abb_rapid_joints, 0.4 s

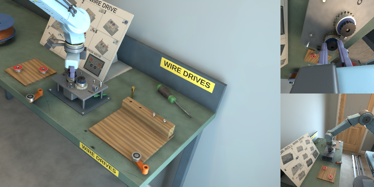R joints -17 47 -13 86 -2 57 32, 636 98 91, -2 1 -100, -74 -67 1, 24. Torso joints 520. Base. Camera -2 -619 707, 68 44 -59, 62 -77 14
MoveAbsJ [-17.1,47.4,-12.6,85.8,-2.1,57.3,32.0], vmax, fine, tool0;
g_MoveTo 23.8;
Set_torso [520.0];
Set_base [0.0,0.0,0.0];

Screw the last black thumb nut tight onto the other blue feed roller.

MoveAbsJ [-21.7,48.8,-21.2,85.6,5.3,59.4,56.1], vmax, fine, tool0;
g_MoveTo 0.0;
